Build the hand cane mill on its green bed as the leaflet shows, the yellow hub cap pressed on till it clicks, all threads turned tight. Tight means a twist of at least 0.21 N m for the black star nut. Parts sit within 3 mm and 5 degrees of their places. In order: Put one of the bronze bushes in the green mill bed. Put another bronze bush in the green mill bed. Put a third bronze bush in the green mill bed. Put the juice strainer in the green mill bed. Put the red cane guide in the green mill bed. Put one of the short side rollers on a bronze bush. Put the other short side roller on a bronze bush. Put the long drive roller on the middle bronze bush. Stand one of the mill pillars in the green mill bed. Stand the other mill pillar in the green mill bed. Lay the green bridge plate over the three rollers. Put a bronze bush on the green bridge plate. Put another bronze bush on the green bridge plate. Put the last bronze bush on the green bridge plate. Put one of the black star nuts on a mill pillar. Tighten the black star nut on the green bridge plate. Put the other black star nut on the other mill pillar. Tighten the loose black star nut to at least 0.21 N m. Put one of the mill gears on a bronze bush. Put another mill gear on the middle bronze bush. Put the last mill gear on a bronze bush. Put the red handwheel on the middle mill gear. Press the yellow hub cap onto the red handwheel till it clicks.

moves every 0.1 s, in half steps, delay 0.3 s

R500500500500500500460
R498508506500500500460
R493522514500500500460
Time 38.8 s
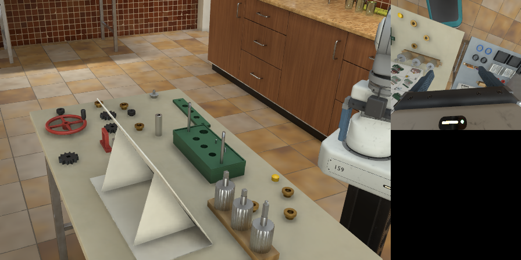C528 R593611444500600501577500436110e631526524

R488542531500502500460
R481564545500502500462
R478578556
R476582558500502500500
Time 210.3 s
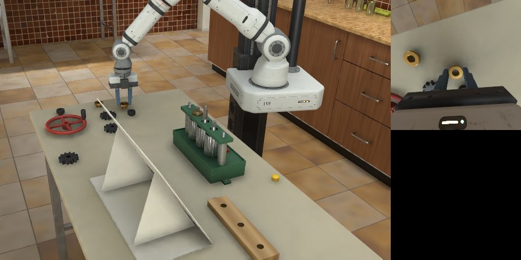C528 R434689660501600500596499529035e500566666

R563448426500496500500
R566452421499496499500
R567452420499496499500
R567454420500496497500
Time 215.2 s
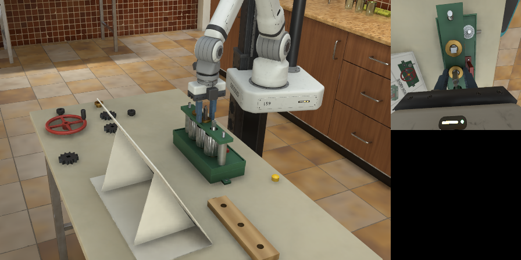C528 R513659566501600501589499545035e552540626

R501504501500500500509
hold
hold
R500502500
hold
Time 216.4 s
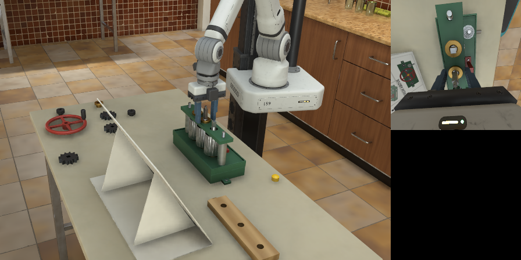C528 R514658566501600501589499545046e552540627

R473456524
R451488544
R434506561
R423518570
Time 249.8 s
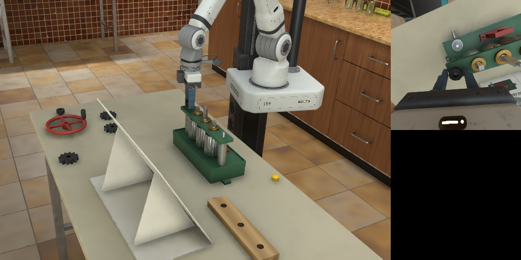C528 R501657592501600500532500405039e549535640

R500500500500392500500
R500500500500392500500
R500500500500394500500
R500500500500394500500
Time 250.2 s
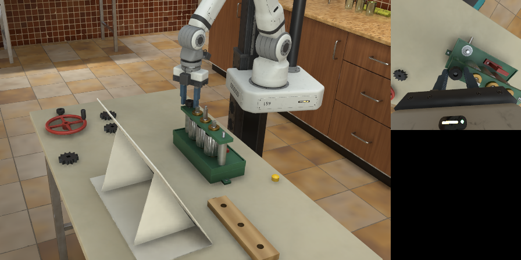C528 R501657592501600500590499456039e549535640

R500500500500392500500
R500500500500392500500
R500500500500392500500
R500500500500392500500
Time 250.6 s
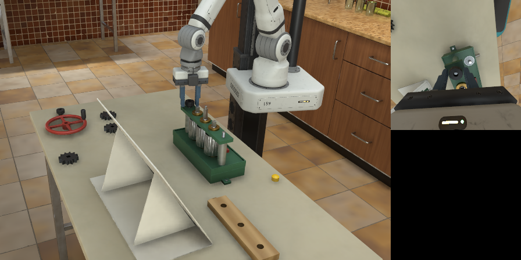C528 R501657591501600501594499533039e549535640

R500500500499392501500
R500500500499402501500
R501498501500418500500
R500498500500444500500
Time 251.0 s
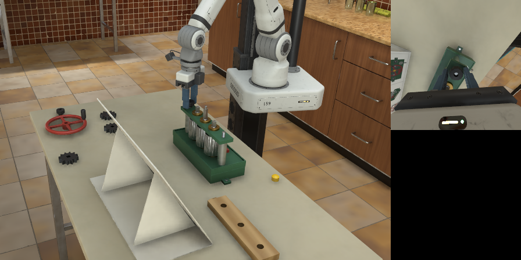C528 R501657591501600501542499591039e549535640

hold
R500500500500494500500
hold
hold
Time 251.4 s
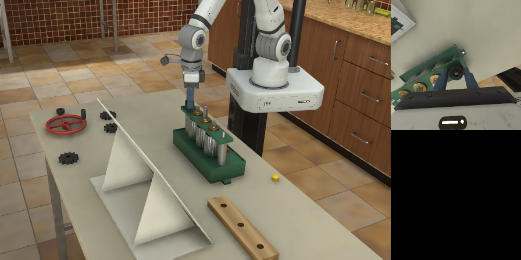C528 R501657591501600501492499600039e549535640

R500500500500502500461
hold
hold
hold
hold
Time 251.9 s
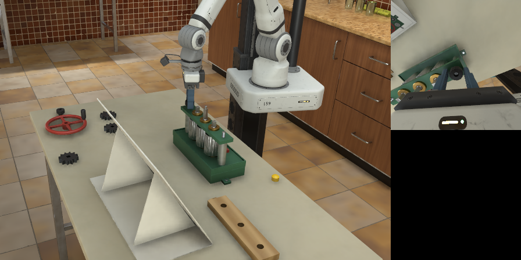C528 R501657592501600501492499600039e549535640

hold
R500500500500514500500
R500500500500538500500
R500500500500566500500
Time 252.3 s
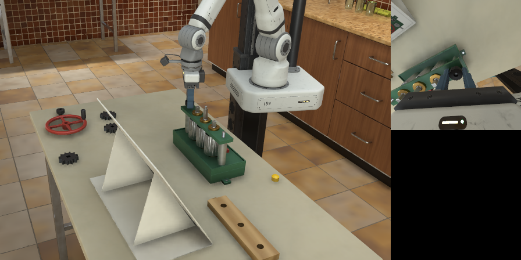C528 R501657592501600501492499600031e549535640

R500500500500590500500
R500500500500604500500
R500500500500608500500
R500498500500608500500
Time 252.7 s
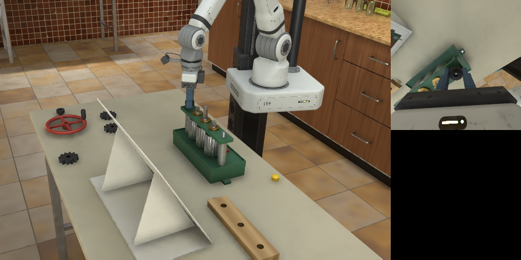C528 R501657592501600501518499598031e549535640

R500498500500608500500
R500498500500608500500
R500498500500608500500
R500498500500608500500
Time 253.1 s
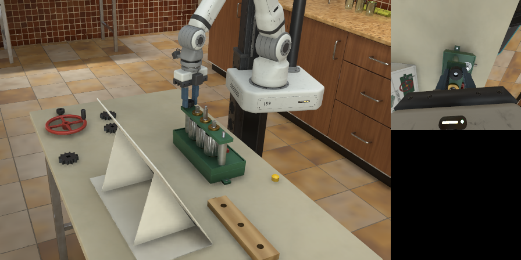C528 R501657592501600501582499557031e549535640

R500498500500608500500
R500498500500608500500
R500498500500608500500
R500498500500608500500
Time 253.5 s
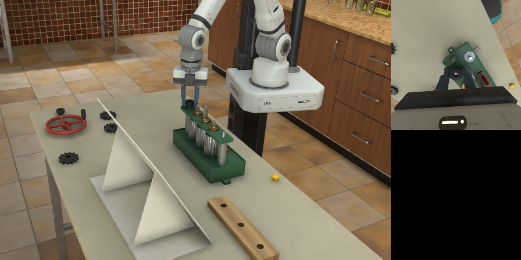C528 R501657592501600501596499472031e549535640

R500498500500608500500
R501498499500608500500
R501498499500608500500
R501498499500608500500
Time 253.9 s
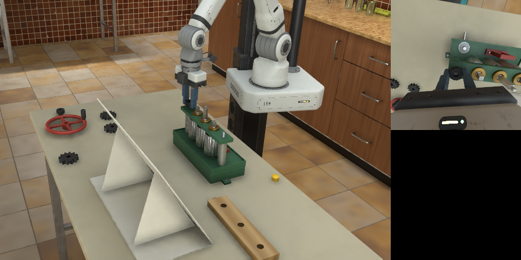C528 R501657592501600501556500417031e549535640

R501498499500608500500
R501498499500608500500
R501498499500608500500
R501498499500608500500
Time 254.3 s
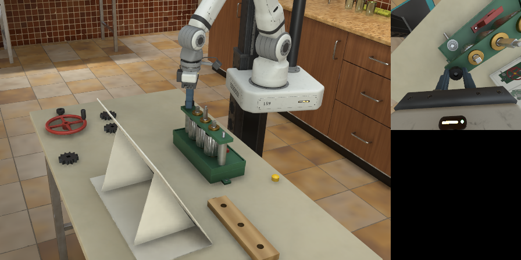C528 R501657592500600501480501402031e549535640

R501498499499608499500
R501498499499608499500
R501498499500608500500
R501498499500598500500
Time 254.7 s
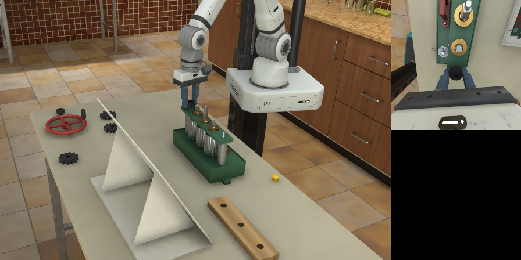C528 R501657592500600501411501454031e549535640

R501496499500582500500
R500496497500554500500
R500496497499524499500
hold
